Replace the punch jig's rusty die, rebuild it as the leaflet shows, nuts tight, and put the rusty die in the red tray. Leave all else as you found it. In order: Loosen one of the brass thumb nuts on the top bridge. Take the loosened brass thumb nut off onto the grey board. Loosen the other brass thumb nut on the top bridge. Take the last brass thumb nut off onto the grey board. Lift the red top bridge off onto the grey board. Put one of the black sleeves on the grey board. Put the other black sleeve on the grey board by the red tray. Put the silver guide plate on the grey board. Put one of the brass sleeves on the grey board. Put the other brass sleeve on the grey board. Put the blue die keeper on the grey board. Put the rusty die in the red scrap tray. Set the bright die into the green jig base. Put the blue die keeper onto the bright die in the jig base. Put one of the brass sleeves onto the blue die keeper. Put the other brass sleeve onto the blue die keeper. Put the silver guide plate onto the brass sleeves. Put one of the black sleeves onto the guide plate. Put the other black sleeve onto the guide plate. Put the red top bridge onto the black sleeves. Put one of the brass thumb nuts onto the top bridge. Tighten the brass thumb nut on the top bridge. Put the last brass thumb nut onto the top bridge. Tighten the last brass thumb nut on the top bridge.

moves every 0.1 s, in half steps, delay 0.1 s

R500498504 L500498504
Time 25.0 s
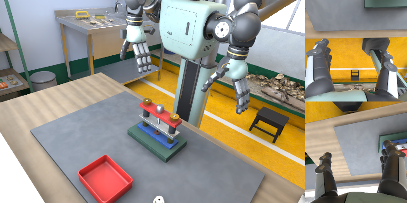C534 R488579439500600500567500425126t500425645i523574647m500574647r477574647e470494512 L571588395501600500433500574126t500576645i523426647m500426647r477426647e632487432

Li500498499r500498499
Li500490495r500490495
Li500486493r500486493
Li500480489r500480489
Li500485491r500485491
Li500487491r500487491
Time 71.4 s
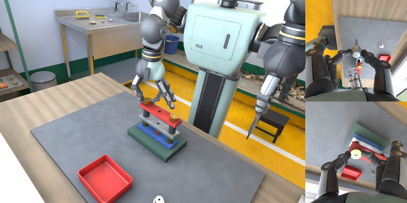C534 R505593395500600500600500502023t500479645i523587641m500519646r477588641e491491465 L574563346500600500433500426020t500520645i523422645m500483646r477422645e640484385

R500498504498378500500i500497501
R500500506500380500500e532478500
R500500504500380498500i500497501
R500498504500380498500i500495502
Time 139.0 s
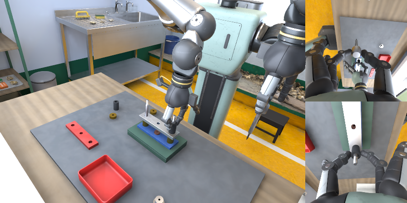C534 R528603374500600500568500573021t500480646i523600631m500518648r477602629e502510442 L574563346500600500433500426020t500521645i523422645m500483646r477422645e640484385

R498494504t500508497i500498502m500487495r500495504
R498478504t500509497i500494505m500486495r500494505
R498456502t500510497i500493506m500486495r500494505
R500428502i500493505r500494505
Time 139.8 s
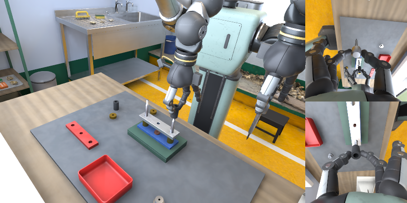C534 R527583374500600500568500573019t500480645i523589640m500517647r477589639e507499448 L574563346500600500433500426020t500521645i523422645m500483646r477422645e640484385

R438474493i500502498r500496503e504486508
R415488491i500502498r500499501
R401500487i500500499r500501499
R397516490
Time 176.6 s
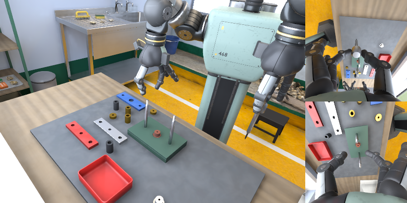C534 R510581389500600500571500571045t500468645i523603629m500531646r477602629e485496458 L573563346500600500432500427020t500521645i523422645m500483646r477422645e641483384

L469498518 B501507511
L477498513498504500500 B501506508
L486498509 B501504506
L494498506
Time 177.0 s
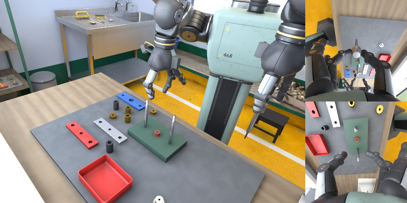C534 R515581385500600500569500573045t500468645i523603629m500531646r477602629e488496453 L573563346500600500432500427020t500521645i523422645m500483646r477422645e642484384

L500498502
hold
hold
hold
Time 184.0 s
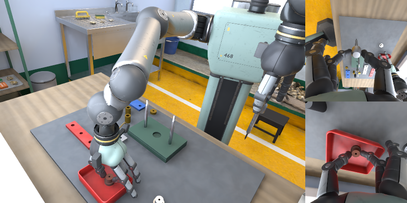C534 R482620337500600500594500465020t500480645i523577645m500517647r477587641e506533408 L573563346500600500432500427020t500521645i523422645m500483646r477422645e642484384

R522462497500476500500t500493500i500511494m500507500r500507495
R547472487498456500500t500493500i500517491m500509500r500511492
R571480476496436500500
R587488471496422500500t500497500i500514490r500509493e535494482
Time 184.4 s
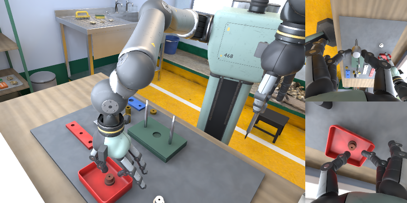C534 R491614333500600498600500497034t500474645i523592638m500525647r477596635e509527408 L573563346500600500432500427020t500521645i523422645m500483646r477422645e642484384

R590492469496418500500i500510492r500506495e543504476
R592496469498418498500e551508473
R592498469498420498500e556512471
R577502474496432498500i500502498r500501499e549514475
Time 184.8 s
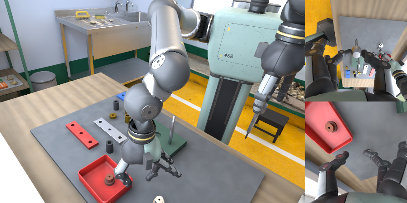C534 R510613326502600497584500554037t500472645i523601630m500527647r477602630e518527403 L573563346500600500432500427020t500521645i523422645m500483646r477422645e642484384

R557502481498448498500r500501499e541518480
R530500492498472498500e525516487
hold
Rr500502498
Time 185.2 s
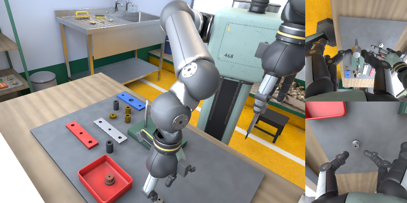C534 R518614322504600496568500573037t500472645i523602629m500527647r477601631e523528401 L573563346500600500432500427020t500521645i523422645m500483646r477422645e642484384

R500498504500500500500
hold
R502498504
hold
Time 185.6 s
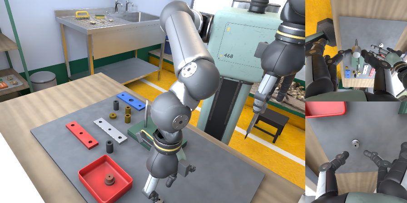C534 R518614322504600496568500573037t500472645i523602629m500527647r477601631e523528401 L573563346500600500432499427020t500521645i523422645m500483646r477422645e642484384

hold
R500498506
R500498508
R500498506
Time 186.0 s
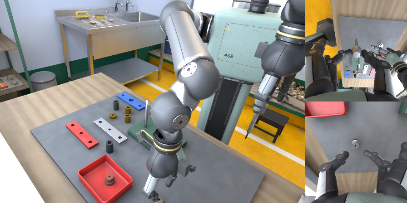C534 R517614323504600496568500573037t500472645i523602629m500527647r477601631e522528401 L573563346500600500432499427020t500521645i523422645m500483646r477422645e642484384

hold
hold
hold
R500524504t500504500m500496500r500502498
R498548502t500505500m500495500
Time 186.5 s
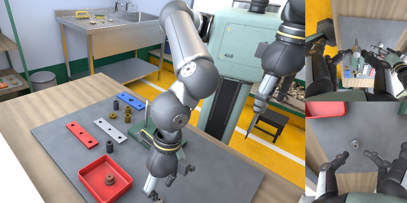C534 R517616323504600496568500573036t500473645i523602629m500526647r477601631e522529401 L573563346500600500432499427020t500521645i523422645m500483646r477422645e642484384

R498554502t500505500m500495500
R500542504t500505500m500495500r500502498
R502522504t500505500m500495500
Rt500505500m500495500
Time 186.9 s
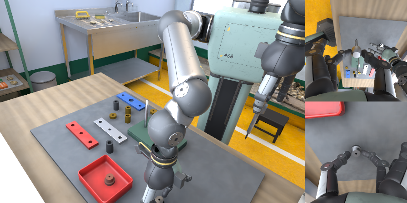C534 R517625323504600497568500573022t500479645i523602629m500519647r477600631e522535400 L573563346500600500432500427020t500521645i523422645m500483646r477422645e642484384

Rt500505500m500495500
Rt500503500m500495500
Rt500503499m500496499
Rt500507497i500499501m500489495r500500499
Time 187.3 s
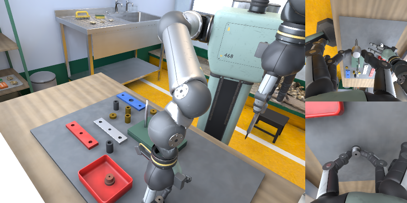C534 R517625323504600496568500573019t500481645i523602629m500517647r477600632e522535400 L573563346500600500432499427020t500521645i523422645m500483646r477422645e642484384

R500494504t500512495i500496503m500482492r500497502
R500474506t500513494i500494505m500481491r500494505
R500448508500496500500t500513495i500494505m500481492r500495504
R501422518500490500500i500494505r500496503
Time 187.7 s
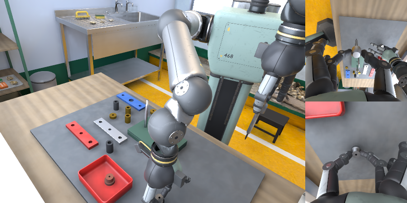C534 R517618323504600497566500575016t500482644i523597634m500516646r477593637e521532401 L573563346500600500432500427020t500521645i523422645m500483646r477422645e642484384

R502404534500488500500i500493505r500497502
R501402552500486500500i500493504r500497502
R500410566500486500500i500493504
R498420578500486500500i500493504r500498501
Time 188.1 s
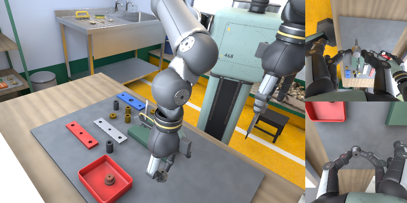C534 R517601332504600496559501580016t500482644i523589638m500516646r477590640e512515410 L573563346500600500432500427020t500521645i523422645m500483646r477422645e642484384

R499430588502486500500
R499446598502486500500i500496503r500497501
R500458604502484500500i500496503r500496502e442462577
R500476608502484500500i500496503r500495502e444474577
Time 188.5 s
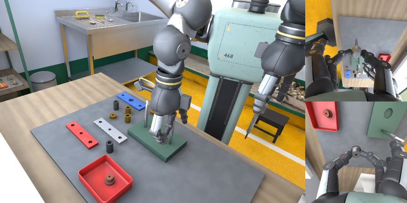C534 R517588353504600497550501587016t500482644i523584642m500516646r477586641e498504428 L573563346500600500432500427020t500521645i523422645m500483646r477422645e642484384

R500494608502486500500i500494503r500494503e444490575
R500518606502486500500e442508571
R501538598502486498500i500496502r500495502e447520561
R502564582502486498500e454532543
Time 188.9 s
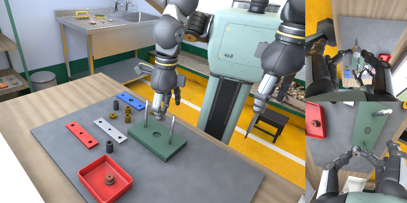C534 R517592375505600497541501591016t500482644i523579645m500516646r477580644e486505444 L573563347500600500432500427020t500521645i523422645m500483646r477422645e642484384

R501582564502486500500e463540524
R502594542502486500500e474544501
R503590524500488500500e483544489
R503568512500492500500e491534484
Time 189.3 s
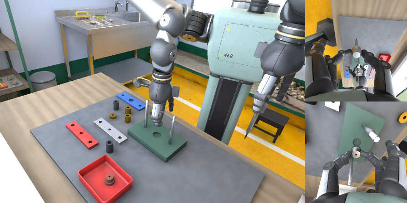C534 R516611384505600498531500595016t500482644i523578645m500516646r477578645e479514447 L573563346500600500432500427020t500521645i523422645m500483646r477422645e642484384

R502544506500496500500e497520486
R502518502500498500500e499510490
hold
hold
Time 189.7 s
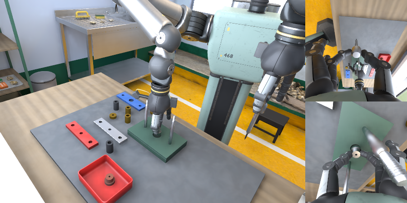C534 R516617385505600499529500596016t500482644i523578645m500516646r477578645e479517445 L573563346500600500432500427020t500521645i523422645m500483646r477422645e642484384

Lm500519492
hold
hold
R504498500
R504496498
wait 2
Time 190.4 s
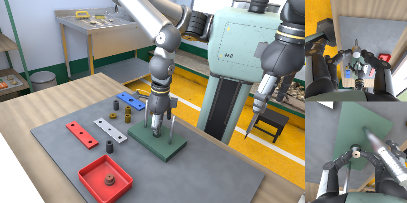C534 R516617384505600499529500596016t500482644i523578645m500516646r477578645e479517445 L573563346500600500432500427020t500521645i523422645m500483646r477422645e642484384

hold
R504504502
R504510502
R502512502
R502512500
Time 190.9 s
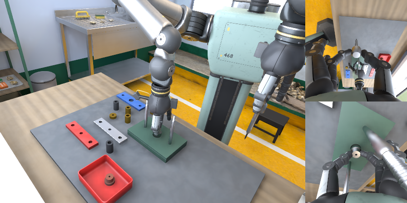C534 R517619385505600499529500596016t500482644i523578645m500516646r477578645e479518444 L573563346500600500432500427020t500521645i523422645m500483646r477422645e642484384

R502510500
R502508502e496516496
R504504502e492522498
R504502502e494516498
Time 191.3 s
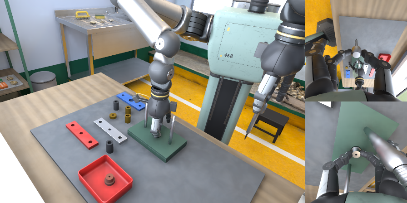C534 R517622384505600499529500596016t500482644i523578645m500516646r477578645e478521444 L573563346500600500432500427020t500521645i523422645m500483646r477422645e642484384

R502500502e498510496
Re500504496
hold
hold
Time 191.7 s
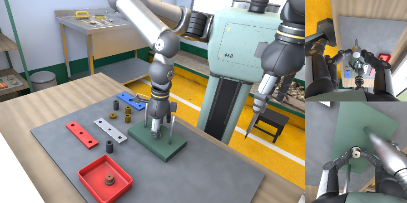C534 R517622384505600498529500596016t500482644i523578645m500516646r477578645e477521444 L573563346500600500432499427020t500521645i523422645m500483646r477422645e642484384

Rt500509497m500485494
Rt500503499m500495498
Rt500499500m500501500
R502496502
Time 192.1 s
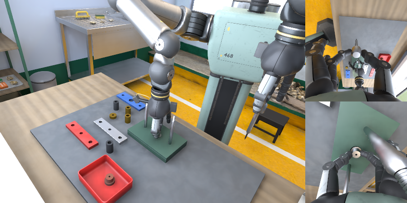C534 R517622384505600498529500596018t500482644i523578645m500517646r477578645e477521444 L573563346500600500432500427020t500521645i523422645m500483646r477422645e642484384

R502478502500502500500t500499500
R502452502500504502500t500499500m500500499
R500426508500506502500t500497500i500502499m500503500r500502499
R501410516500508502500t500493500i500511494m500507500r500511495
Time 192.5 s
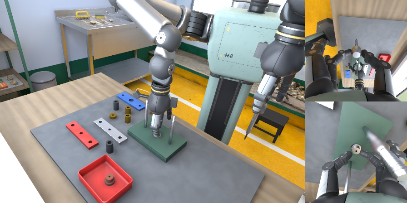C534 R516610385504600498533500595022t500480645i523578645m500519646r477578644e478518446 L573563346500600500432500427020t500521645i523422645m500483646r477422645e642484384

R497406524500510504500t500490500i500514492m500510500r500514492e510446536
R494410534502512504500t500489500i500514492m500510500r500517490e514438541
R491416547502512504500i500513491r500513491e513440553
R487426557502510502500i500511491r500510493e507452564
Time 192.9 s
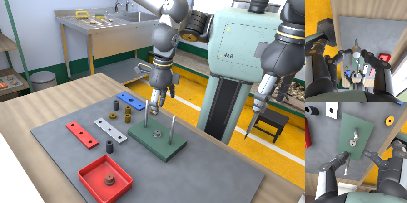C534 R515593392502600498540501592041t500470645i523593637m500529646r477595635e479506457 L573563346500600500432500427020t500521645i523422645m500483646r477422645e642484384

R484436569502510502500i500509493r500507494e500470570
R482446575502510504500e500476576
R484464569502508504500e499486564
R489478553502506502500e496498544
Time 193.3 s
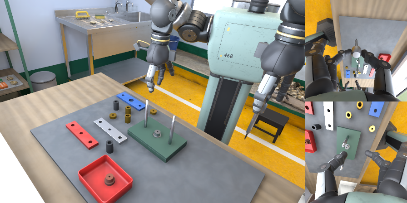C534 R511582407500600499546501589044t500468645i523603629m500530646r477602630e479501474 L573563347500600500432500427020t500521645i523422645m500483646r477422645e642484384

R496488530
R501496510502502500500
hold
hold
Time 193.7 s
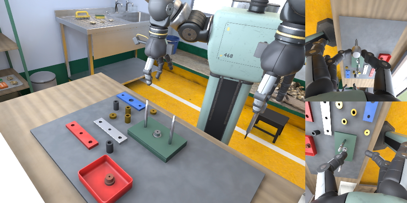C534 R510581410500600500547500588044t500468645i523602629m500530646r477602629e478501477 L573563346500600500432500427020t500521645i523422645m500483646r477422645e642484384

R502498502
L508496502 B500500498
L514498499500498500500 B500499496
L520498495500496500500 B500498493
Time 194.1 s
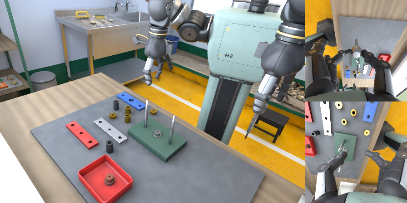C534 R510581411500600500548500588044t500468645i523602629m500530646r477602629e478501478 L573563346500600500432500427020t500521645i523422645m500483646r477422645e642484384

L526498493500496500500 B499497490
L532498492500496500500 B499496487
L538498492500494500500 B499495485
L543498490500492500500 B499495483
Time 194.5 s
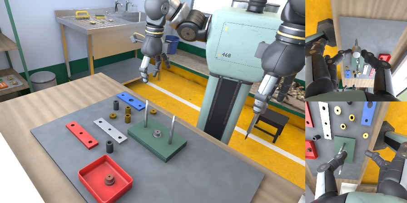C534 R506581416500600500551500586044t500468645i523602629m500530646r477602629e477501484 L573563346500600500432500427020t500521645i523422645m500483646r477422645e642483382

L547498485500492500500 B499495481
L551496483500492500500 B499494479
L553496483500492500500 B499493478
L553498485500492500500 B499494478
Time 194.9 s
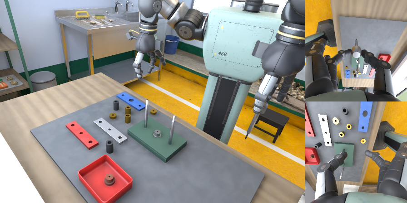C534 R499581425500600500557500582044t500468645i523602629m500530646r477602629e475501493 L573562346500600500432500427020t500521645i523422645m500483646r477422645e643483380

L553498485500492500500 B499494477
L555498485500490500500 B499493477
L555498483500490500500 B499493478
L551498485500492500500 B499494479
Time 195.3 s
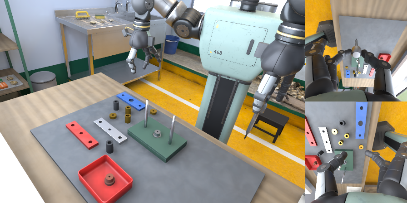C534 R494581433500600500562500579044t500468645i523602629m500530646r477602629e474501504 L573563346499600500432500427020t500521645i523422645m500483646r477422645e643484377

L549498485500492500500 B499494479
L547498485500492498500e528498502 B499495481
L541498488500494498500e524498503 B499495483
L534498490500496500500e522500501 B499496485
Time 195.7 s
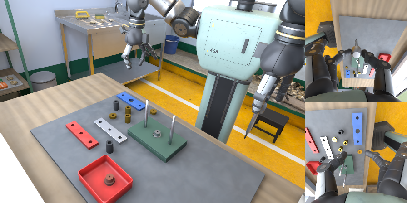C534 R490581441500600500566500575044t500468645i523602629m500530646r477602629e474501513 L572562347500600500432500427020t500521645i523422645m500483646r477422645e643483376

L530498490500496500500 B499496488
L524498495498496500500 B500497491
L518498497 B500498493
L510498497500498500500
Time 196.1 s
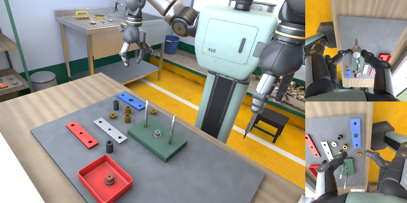C534 R488581446500600500568500573044t500468645i523602629m500530646r477602629e474501518 L572563347500600499431499427020t500521645i523422645m500483646r477422645e643484376

hold
hold
hold
hold
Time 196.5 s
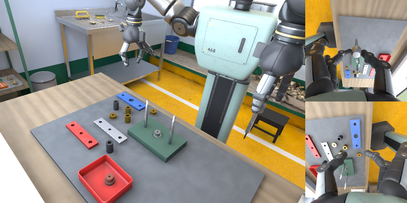C534 R488581446500600500569500573044t500468645i523602629m500530646r477602629e474501518 L572563346500600499432500427020t500521645i523422645m500483646r477422645e643484376

hold
R502524502t500503500m500498500
R502554500t500502500m500496500
R502576500t500507499i500498502m500490498r500497503
R502588500t500502500i500500499m500499500r500501500e479530479
